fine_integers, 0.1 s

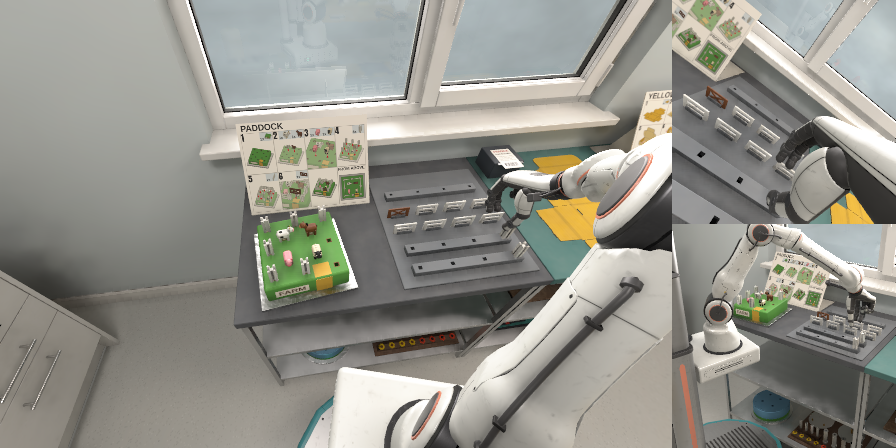R 643 -230 124, 0 1 -100, 95 30 0, 48, tips 21 32 177, 34 101 178, 9 101 177, -14 57 94, -30 55 85. Base. Camera 18 166 744, 64 9 -76, 14 -99 0
64261,-22999,12385,-18574,-25313,-80,4839,2145,3177,17653,3402,10149,17793,856,10143,17747,-1431,5714,9359,-3036,5505,8452,0,0,0

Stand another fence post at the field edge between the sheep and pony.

64624,-26894,11562,-18769,-25228,32,4865,2155,3118,17704,3400,10186,17791,852,10127,17736,-1441,5720,9374,-2998,5517,8401,-9,-11,0
